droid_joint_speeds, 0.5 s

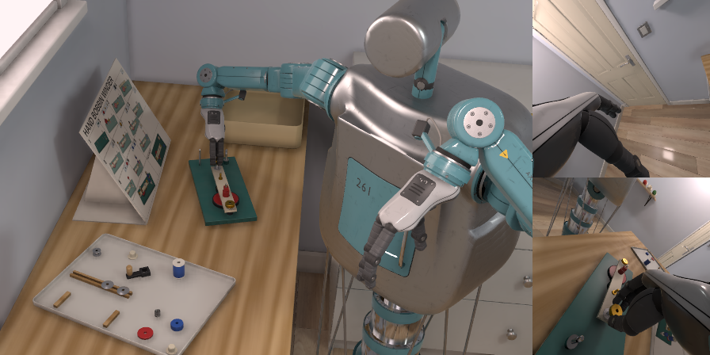R joints -47 47 61 56 101 -96 -122, 44 -644 69, 1 0 -100, 62 79 1, 17, tips 14 30 124, 24 62 125, 6 61 126. L joints 107 56 -52 116 84 -111 54, 426 266 504, 0 0 -100, -100 0 0, 96, tips 15 12 123, 21 -106 124, 4 -106 125. Torso joints 343. Base. Camera 1133 767 1188, -56 -62 -55, -76 65 5

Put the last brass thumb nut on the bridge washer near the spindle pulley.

[0.01, -0.01, -0.01, 0.01, 0.00, 0.01, -0.01, 0.99, 0.000, 0.000, 0.000, 0.000, 0.000, 0.000, 0.000, 0.000, 0.000, 0.00, 0.00, 0.00, 0.00, 0.00, 0.00, 0.00, 0.00, 0.000, 0.000, 0.000, 0.000, 0.000, 0.000, 0.000, 0.000, 0.000, 0.000, 0.000, 0.000, 0.000]
